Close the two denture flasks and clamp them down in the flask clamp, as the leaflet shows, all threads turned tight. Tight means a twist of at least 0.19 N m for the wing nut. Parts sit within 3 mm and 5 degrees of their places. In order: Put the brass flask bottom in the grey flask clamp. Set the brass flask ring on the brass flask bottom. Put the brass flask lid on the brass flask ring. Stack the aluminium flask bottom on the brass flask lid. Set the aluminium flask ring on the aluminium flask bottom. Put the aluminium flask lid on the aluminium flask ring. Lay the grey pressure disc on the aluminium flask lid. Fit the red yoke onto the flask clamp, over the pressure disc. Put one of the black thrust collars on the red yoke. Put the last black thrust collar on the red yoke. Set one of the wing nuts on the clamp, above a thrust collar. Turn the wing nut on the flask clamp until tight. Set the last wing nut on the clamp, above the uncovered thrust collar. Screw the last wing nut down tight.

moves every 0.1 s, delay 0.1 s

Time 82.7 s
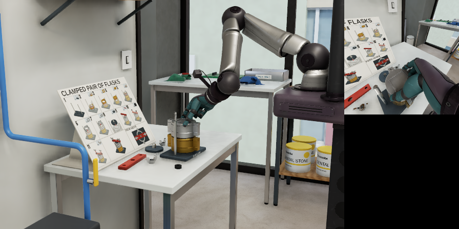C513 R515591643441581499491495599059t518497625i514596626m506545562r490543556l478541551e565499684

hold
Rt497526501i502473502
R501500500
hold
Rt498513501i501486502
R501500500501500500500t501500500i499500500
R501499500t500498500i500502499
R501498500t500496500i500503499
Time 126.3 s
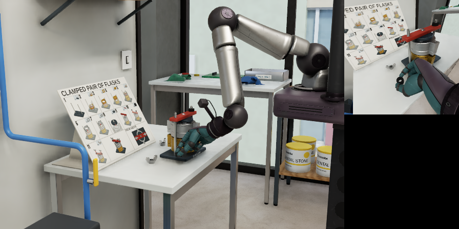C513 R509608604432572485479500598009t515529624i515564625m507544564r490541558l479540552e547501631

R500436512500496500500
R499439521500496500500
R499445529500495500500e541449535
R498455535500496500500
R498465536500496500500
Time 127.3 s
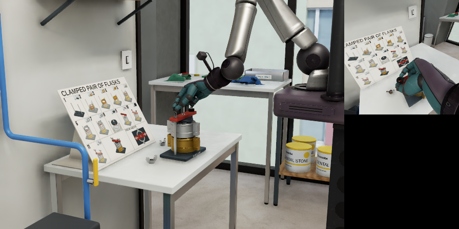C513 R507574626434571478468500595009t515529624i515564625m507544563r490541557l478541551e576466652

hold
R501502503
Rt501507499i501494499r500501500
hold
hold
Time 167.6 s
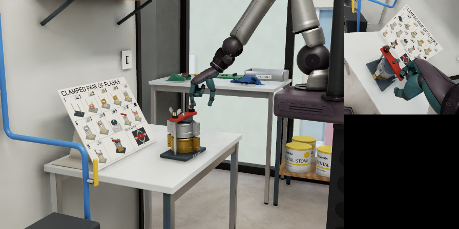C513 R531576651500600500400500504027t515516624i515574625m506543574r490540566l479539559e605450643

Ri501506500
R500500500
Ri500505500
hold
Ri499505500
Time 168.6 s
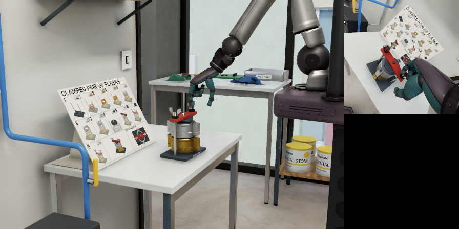C513 R530576651500600500400500502030t515516624i515579625m506543574r490540566l479539559e605451644

R483500513500496500500
R485500519500496500500e493506525
R493500523500496500500e496505520
R501500525500496500500
R509500524500496500500i499501500
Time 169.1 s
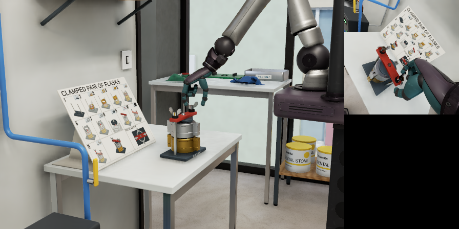C513 R524576656501600500400501497030t515516624i515580625m506543574r490540566l479539559e602453651

R516500520500496500500
R521499513500496500500i499498500
R525499506500496500500i500497500
R524499498500496500500i500496500
R522500490500496500500i500495500
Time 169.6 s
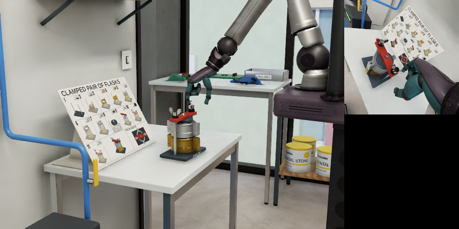C513 R530576663501600500400501491032t515516624i514583626m506543574r490540566l479539559e605452653

R516500483500496500500i500494500
R510500479500496500500i501493500
R502500478500496500500i502493499
R494500478499495500500
R486501482499495500500i502497500
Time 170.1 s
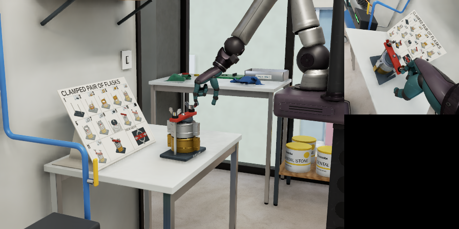C513 R535576657501600500401501486029t515516624i514577625m506543574r490540566l479539559e608451651

R480501487500495500500
R478501495500496500500i501501501
R477501503500495500500i501504501
R480501511500495500500i501506501
R484501518500496500500i500507500
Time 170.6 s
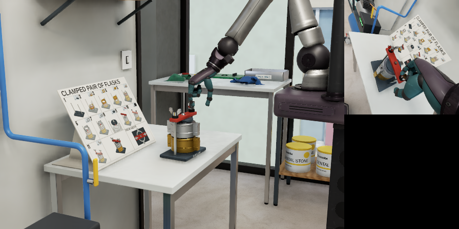C513 R528577653500600500402500480027t515516624i516572625m506543574r490540566l479539559e604452652

R492500523500496500500
R500500525500496500500i499505500
R508499524500496500500i498504500
R515499521500497500500
R520499514500497500500
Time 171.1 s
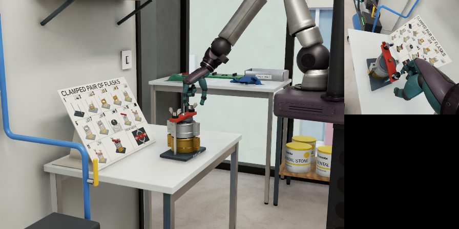C513 R525577661501600500404500473031t515516624i516581626m506543574r490540566l479539559e600454656

R524500507500496500500i499497500
R524500498500496500500i499495500
R522500491500496500500i500493500
R516500484500496500500i501492500
R510500479500496500500i501492500
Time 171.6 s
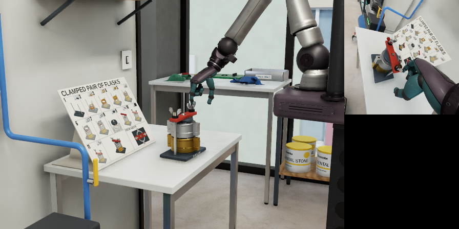C513 R533577663501600500405500469032t515516624i513583625m506543574r490540566l479539559e604453656

R501500477500495500500i502494500
R494500477500495500500
R486500482500495500500
R480501487500495500500
R477501495500496500500i501502500
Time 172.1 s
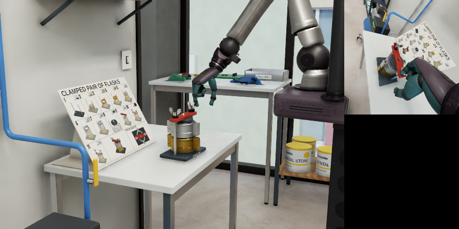C513 R533577656500600500407500463028t515516624i515574625m506543574r490540566l479539559e605452654

R476501504500496500500i501504500
R481501510500496500500i500506500
R488500513500496500500i500506500
R495500511500497500500i499506500
hold
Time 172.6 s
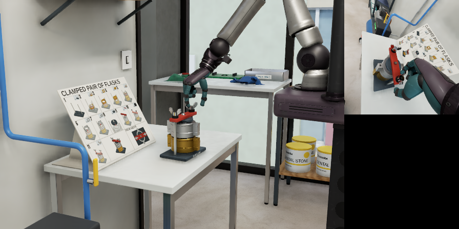C513 R525578657501600500409500458028t515516624i516576625m506543574r490540566l479539559e599455657

Ri498504500
hold
hold
Ri499500500
R500499500500498500500t500508500i499492500
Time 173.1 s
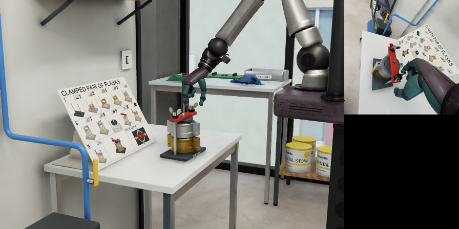C513 R524578658501600500410500456031t515516624i515581625m506543574r490540566l479539559e598456657

R499501499500494500500t501511500i500488500
R497502497500489500500t500511500i500488500
R497504497500487500500t500509500i500502500
R498503497500487500500t500508501i500505500
R498503497500489500500t501500500i500495499
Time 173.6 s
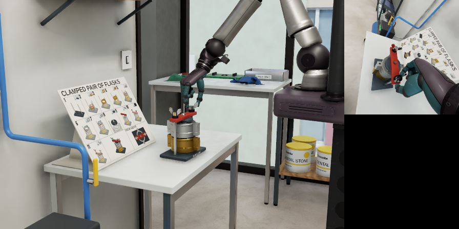C513 R523578658501600500415501448015t515528624i515572626m506543574r490540566l479539559e596457659

R499502497500491500500t501503498i501485498m500500498r500500498l500500498
R499501498500496501500t500503500i500494500m500500501r500500501l500500501
R500500499499504501500t499502501i500491501m500500501r500500501l500500501e499500497
R501500499500518500500t499497501i499502501r500500501
R501500499500531500500t500504498i501494498m500500499r500500498l500500499
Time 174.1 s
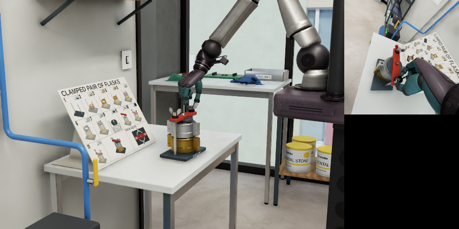C513 R522579657500600500420500440008t515531625i515567625m506543574r490540566l479539559e594458660

R501499499500540500500t501509496i501492496m500500497r500500497l501500497
R501499500500542501500t502515496i502487496r500500497
R501499500500537500500t503517496i501487497m500500497r500500497l501501497e511494496
R502499500500530499500t504518495i502487497m500500497r500500497
R503500500500524499500t504519494i502486496m500500497r500500497l500500498
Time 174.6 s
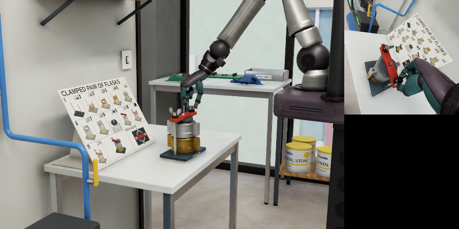C513 R522579657500600499401500484007t514531624i516562624m506543571r490540563l479539557e598455657

R502500500500521499500m500500497r500500497l500500498
R502500500501522500500i502485495m500500497l500500498
R501499501501523500500m500500497r500501497l500501498
R501499501501525500500
R501499501500526500500t507517495m500500497r500501498l500501498
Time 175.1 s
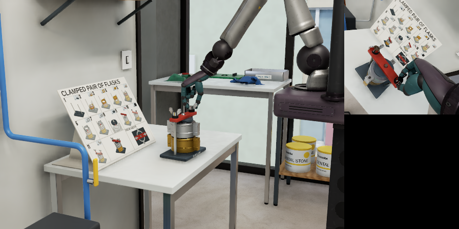C513 R522579656501600499401501517005t512533624i516563625m507544567r490540559l479540553e595454641

R502500501500529500500
R502499501500531500500t509517495m500501498r500501499
R501499501501532500500
R501499501501531500500
R502499501501530500500t512517495m500501499r499501499l500501499e496515454
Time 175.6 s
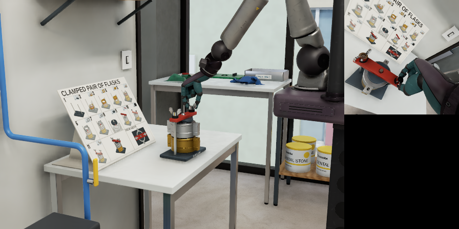C513 R522579656501600499415501553005t510533624i517563625m507544563r490542557l478541551e592456618

R502499501501527500500
R502499502501520500500t514518495r499501499
Rt517517495
hold
hold
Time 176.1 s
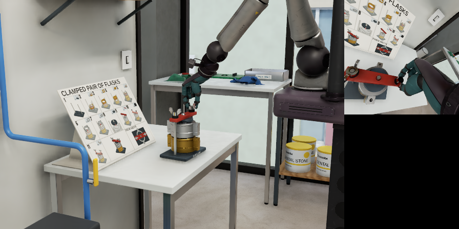C513 R522579656500600499435500576004t505534623i519562625m507545562r490543556l478542551e590461605

hold
R502499503501489499500t513512497i499489496e501493518
R502499503501475499500t504503500i499497499
R502499503500463499500t500499500i500501500
R503498502499460500500t498497499i501504500
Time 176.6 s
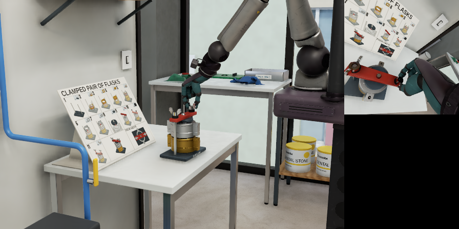C513 R522579656500600500424500565006t507532623i518562625m507545562r489543556l478542551e591459609

R502490501497472502500t498494499i501506500m500500501
R502480500494486503500t503480501i499521500m500499505r500499502l500499501
R502473500492498505500t507479502i497523500m500499506r500498506l501498505
R504471501491504505500t508484501i497514500m500500506r500499505l501497505
R505474501491506505500i498503500m500500506r500499503l501498506
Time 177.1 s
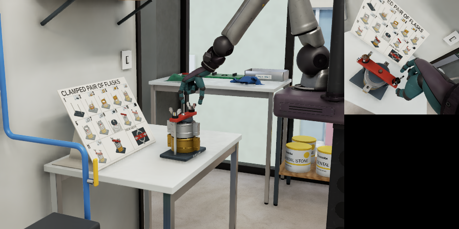C513 R522574657498600494409501542036t510514624i517585625m507544567r490541559l478540553e598452631

R507475501490507506500t503498500i499498500m500499505r501498503l500500503
R511477501488509508500i499499500m500499504r501498503l500501503
R515477500486510510500r500499503l500500502
R518480499485512511500t501500500
R520482499484512511500r500501501
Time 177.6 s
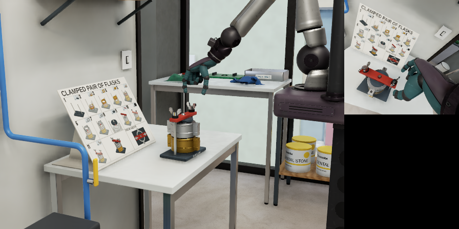C513 R525564656485597479415498552039t514510624i515584625m507543574r490539564l478539559e612449642

R522485498483513511500r500501501
R522486498483512512500r500501501
R523487498483513512500
R521487498484512512500r500500501
R519489499485511511500
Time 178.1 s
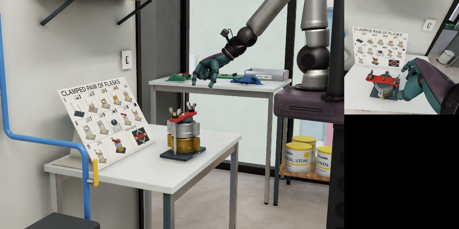C513 R533558654465586463426498567039t515510624i515584625m507543574r490540566l478539559e624447637

R515491499488509509500
R510494499
hold
hold
hold
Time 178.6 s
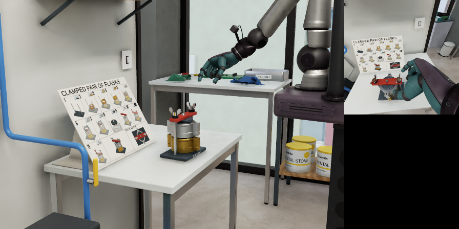C513 R537554654453577457433500574039t515510624i515584625m507543574r490540566l478539559e629447633

R501500501
hold
hold
hold
hold
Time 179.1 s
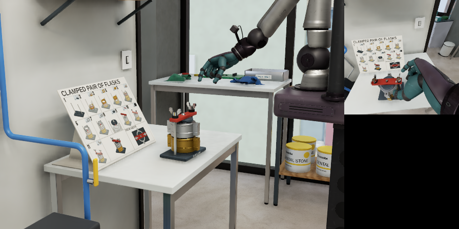C513 R537554654453577457433500574039t515510624i515584625m507543574r490540566l478539559e629447633

R501500500
hold
hold
hold
hold
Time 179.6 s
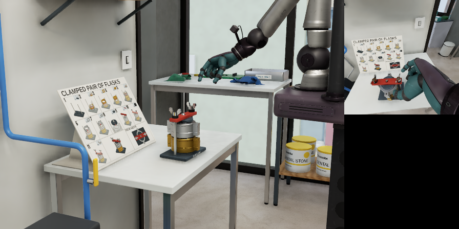C513 R537554654453577457433500574039t515510624i515584625m507543574r490540566l478539559e629447633

done
